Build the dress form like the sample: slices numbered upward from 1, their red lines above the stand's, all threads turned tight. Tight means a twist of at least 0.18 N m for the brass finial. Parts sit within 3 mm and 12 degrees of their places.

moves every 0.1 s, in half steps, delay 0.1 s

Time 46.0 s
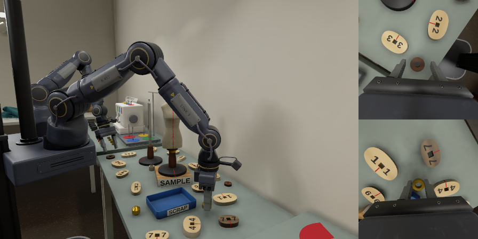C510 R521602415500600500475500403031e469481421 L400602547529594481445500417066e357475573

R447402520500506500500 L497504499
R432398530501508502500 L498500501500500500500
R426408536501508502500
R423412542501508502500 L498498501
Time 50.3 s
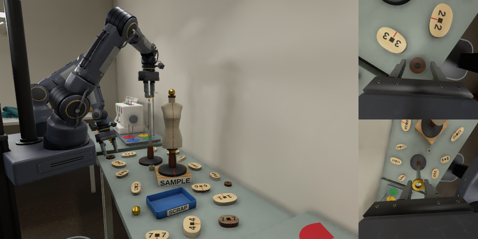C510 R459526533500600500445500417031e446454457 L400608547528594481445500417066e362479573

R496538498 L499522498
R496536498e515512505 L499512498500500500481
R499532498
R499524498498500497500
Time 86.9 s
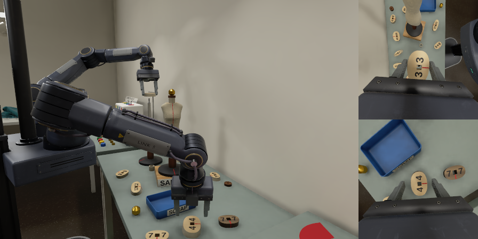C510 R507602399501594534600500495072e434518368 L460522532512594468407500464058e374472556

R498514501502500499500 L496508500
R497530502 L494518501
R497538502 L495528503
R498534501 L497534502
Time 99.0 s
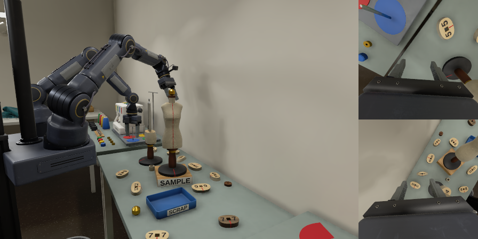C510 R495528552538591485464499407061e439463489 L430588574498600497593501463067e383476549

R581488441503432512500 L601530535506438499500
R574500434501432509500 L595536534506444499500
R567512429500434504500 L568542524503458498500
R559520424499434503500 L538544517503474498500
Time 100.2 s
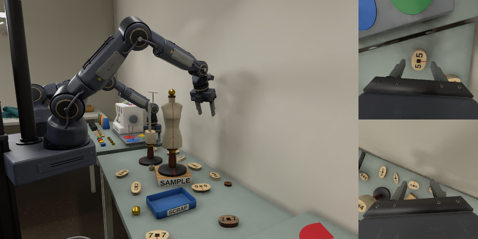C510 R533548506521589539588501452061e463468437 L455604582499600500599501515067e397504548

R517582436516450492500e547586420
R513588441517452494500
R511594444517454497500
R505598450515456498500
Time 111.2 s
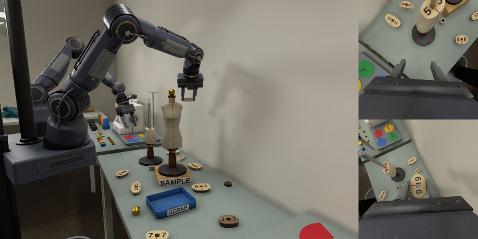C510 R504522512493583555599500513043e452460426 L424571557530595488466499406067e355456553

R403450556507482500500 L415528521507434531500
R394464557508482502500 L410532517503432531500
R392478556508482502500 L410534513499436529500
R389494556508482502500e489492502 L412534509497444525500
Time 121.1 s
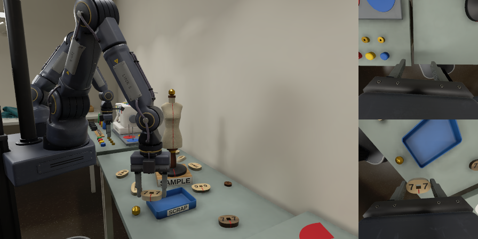C510 R476585406500600497600500494063e439457411 L392583562500600500539500408067e364454540

R471426590494522501500
R470428593494524501500
R470428593495526503500
R471430595497528502500
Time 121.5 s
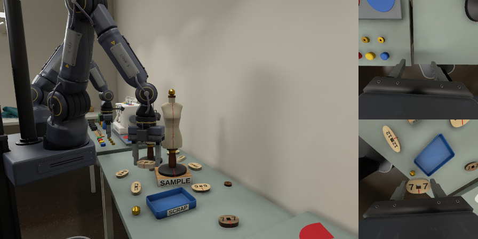C510 R469569425498600492597500476063e427446423 L393583562500600500539500408067e364454540

R471430599497530502500
R472434601497530502500
R475436602499530503500
R478436602501530502500
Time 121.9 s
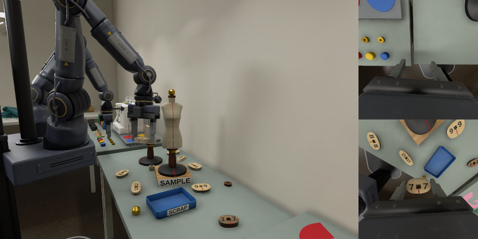C510 R464555447496599490589499455063e416442426 L392583562500600500539500408067e364454540

R477436605501530502500
R478438607502530499500
R480440610503530498500
R482444609504530500500
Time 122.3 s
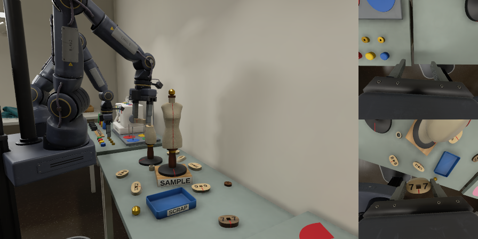C510 R459542469495600492577499437063e416443425 L392583562500600500539500408067e364454540

R484446613504530500500
R487450611505528497500
R490450614506528494500e582526520
R491454616504528495500
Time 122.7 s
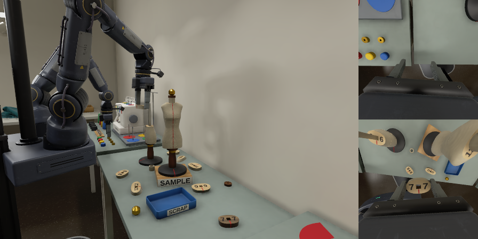C510 R456530494496600496562499422063e431447428 L392583562500600500539500408067e364454540

R494460614504528495500
R498464620504526495500
R503470617504524495500
R509482607504520495500
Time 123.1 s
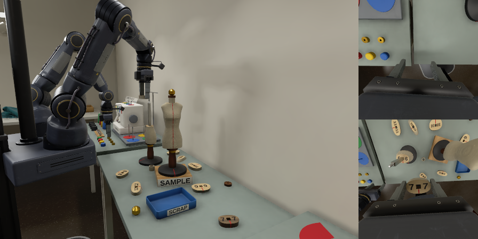C510 R456523519498600498546499411063e448454443 L393583562500600500539500408067e364454540

R511492592502516496500
R510500559502512499500
R509502534502508499500
R504502514
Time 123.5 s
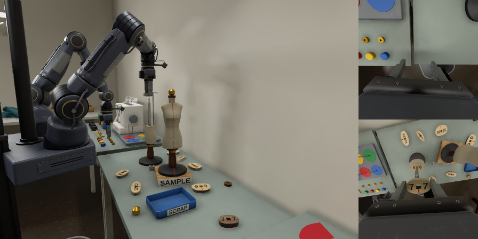C510 R458522534500600499537499407063e453459456 L392583562500600500539500408067e364454540

R499500503
hold
hold
R501506497
R503516498
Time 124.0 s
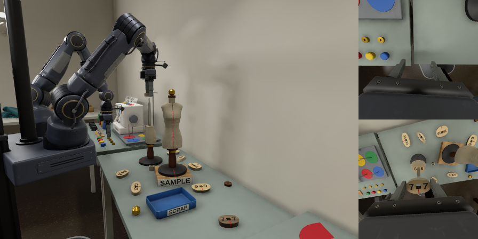C510 R459522534500600500537500407063e453459456 L392583562500600500539500408067e364454540

R501528497
R499534498e514512501
R499538498
R499538498
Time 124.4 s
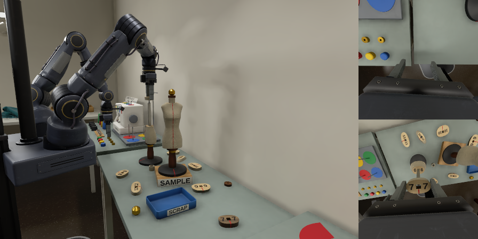C510 R459529534500600500537500407063e455461457 L392583562500600500539500408067e364454540

R497536499
R497530499502500496500
R500514500511500475500
R503500501519500451500
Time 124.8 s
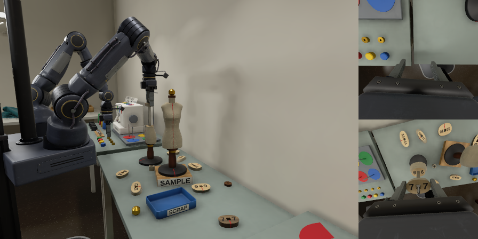C510 R459536534503600501537500407063e455460456 L392583562500600500539500408067e364454540

R505494501526500435500e450456479
R505492501527500430500
R504492500527500432500
R503492501525500441500
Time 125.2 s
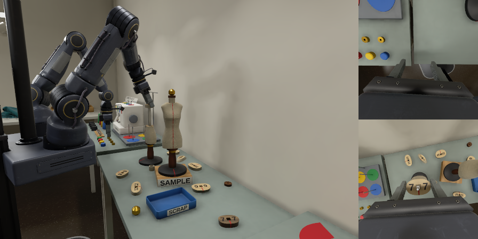C510 R461536534548586519537500407063e444452454 L392583562500600500539500408067e364454540

R501502502511500472500
R498518501499500503500
R499538498
R499554498499500505500
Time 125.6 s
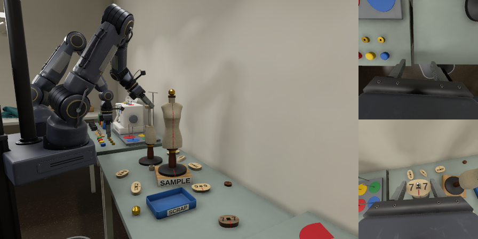C510 R461538535560576525537500407063e444452457 L392583562500600500539500408067e364454540

R497570499e531532540
R499578498
R499572498
R497552499
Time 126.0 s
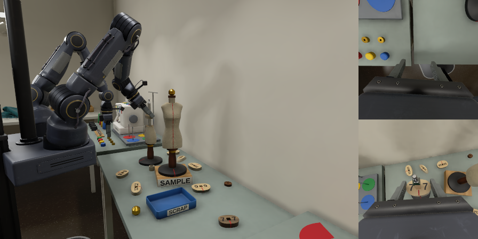C510 R461554535559577524537500407063e450459466 L392583562500600500539500408067e364454540

R497534499
R497518499
hold
hold
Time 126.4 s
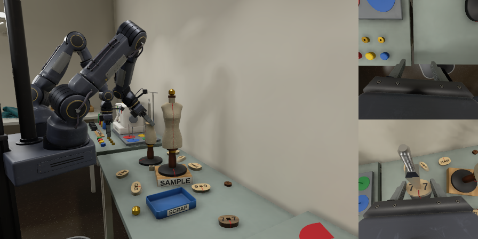C510 R461560535560577524537500407063e452462470 L392583562500600500539500408067e364454540

R499502498
hold
R499502498500500500517
R499500498
R499498498
R499496498
hold
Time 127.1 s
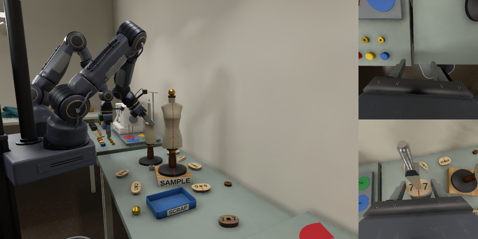C510 R461560535560577524537500407079e451462470 L392583562500600500539500408067e364454540

hold
R496496498
R484486493
R469476488 L501500497
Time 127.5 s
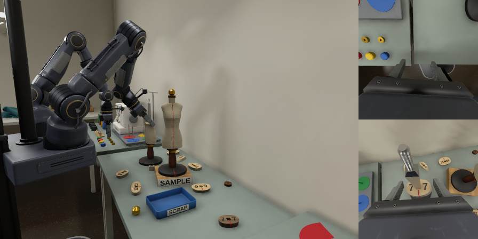C510 R460560535560577524537500407080e451461469 L392583562500600500539500408067e364454540

R461470482 L505500485500510500500
R464474475 L514500468501522497500e510500485
R477496451498500504500 L528502446501540495500
R494520424495502510495 L540506427502554492500
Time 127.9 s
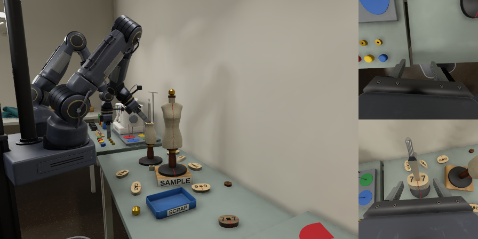C510 R453554530559577524538500407080e447456464 L395583557501600500529500404067e366454537

R507536400493500516500 L545506416501564490500
R510544386492498521500 L544506415500570488497
R512548381491496524500 L542506419497572488500
R516546383489496525500 L539506422494572487500
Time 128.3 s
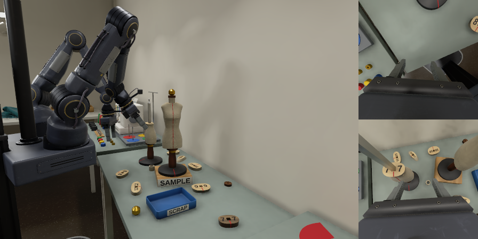C510 R455563508549585520538500408075e446453447 L405585540508600499480500402067e369455534

R519546385489496528500 L539508425494572487500
R523546388487498529500 L537508426493572488500
R528546387486500527500 L534508425492574491500
R533544393488502526500 L533510426490574492500
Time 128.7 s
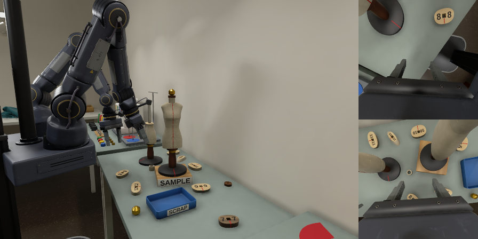C510 R460573483530595513540500408075e442451434 L413586523513598488431500427064e372459539

R540542396489504525500 L533512424489574493500
R548540401492506521500e524524462 L533512424490572495500
R559540404491508520500e536536455 L533514419489574497500
R571538408493510519500e542544454 L533518419489572497500
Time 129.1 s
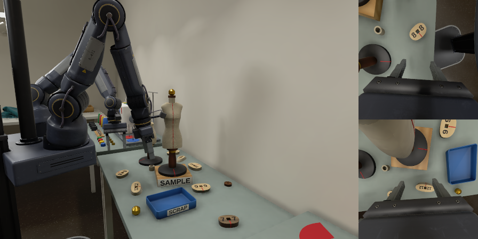C510 R470583461513599506536501407075e447456425 L421589507506597475403500475064e380470545

R583536424493514516500e546552456 L534524421490568499500
R595532440496516512500 L531530420491564501500e561574482
R608528465496516509500 L523536437493550500500
R615524489497516507500 L514540461495532499500
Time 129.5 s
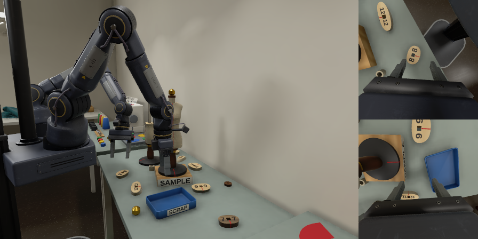C510 R490590446502600501526501403075e457468417 L429595490492595468403500524064e392485543

R616522518498514504500 L504536484497516499500
R606520536500510500500 L501526497
R583528541501506497500 L498514501
R552536532
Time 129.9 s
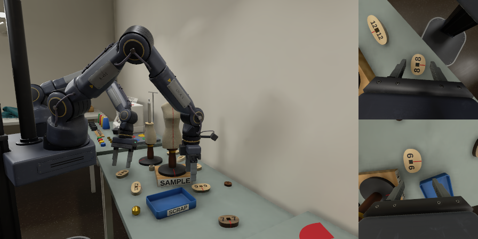C510 R514596450499600501517501401075e469482421 L430602486488594468406500535064e396491542

R524534516 L497500499
R505526504
R498514501
R498504501499500498500
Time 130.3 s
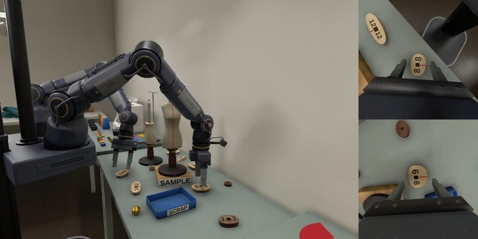C510 R519603453499600500516501401075e473488424 L430603486489594468406500534064e396491542

hold
hold
L498512501
L497528502500502500500
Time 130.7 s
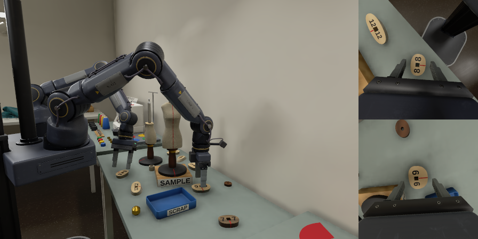C510 R519603454500600500516500401075e473488424 L430603486489594468406500534064e396492542

L497536502
L497534499500502500481
L497524499
L498512501
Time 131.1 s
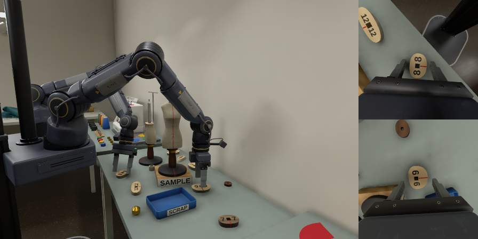C510 R519603454500600500516500401075e473488424 L430610487488594468407500536064e398497542

L498504501
hold
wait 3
L497496499
L497482499
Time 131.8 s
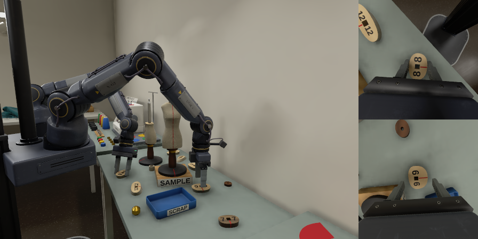C510 R519603454500600500516500401075e473488424 L430611487488594468407500535047e399498542

L497462499
L498442501500496500500
L500426504500492500500
L503406512500488500500
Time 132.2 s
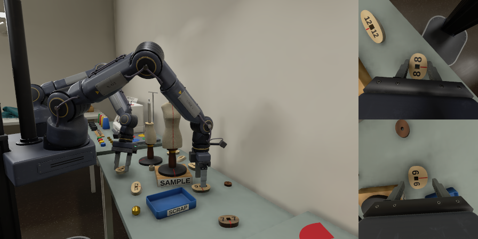C510 R519603454500600500516500401075e473488424 L430602487489594468406500534047e395489543

L505394523500482500500
L509388530500476500500
L511388533500474500500
L513394537500474500500
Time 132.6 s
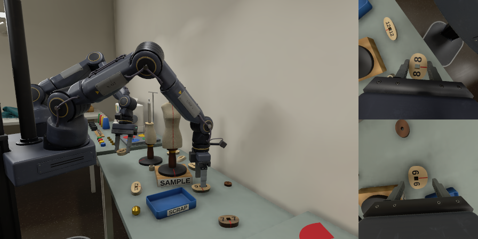C510 R519603454500600500516500401075e473488424 L432579492494594467402500519047e383474547

L515394540501472502500
L519394542501470502500
L522394545500468500500
L523400549500470500500
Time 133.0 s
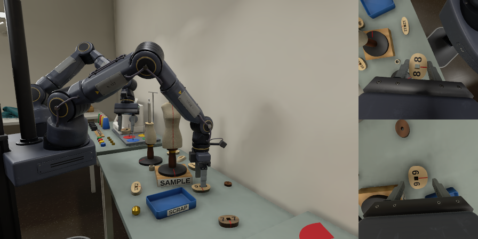C510 R519603454500600500516500401075e473488424 L436556501501594467400500498047e371463548

L528400553500470500500
L531402556500472500500
L534408559500474500500
L541416564500476500500
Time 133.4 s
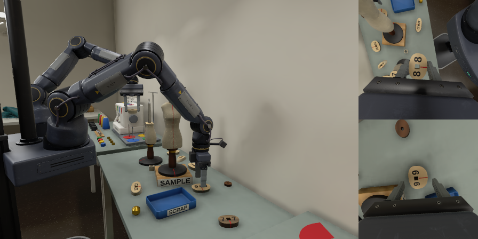C510 R519603454500600500516500401075e473488424 L443535513508594468403500476047e364458548

L549424569499480498500
L554446566499488498500
L550472556500494500500
L538490540
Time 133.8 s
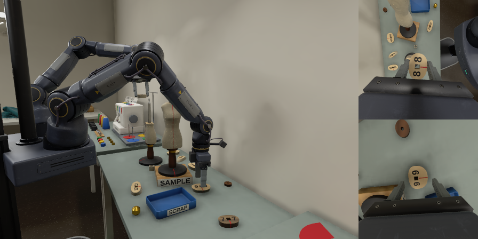C510 R519603454500600500516500401075e473488424 L454521527512594468407500464047e369462549

L523502523
L508504509
hold
hold
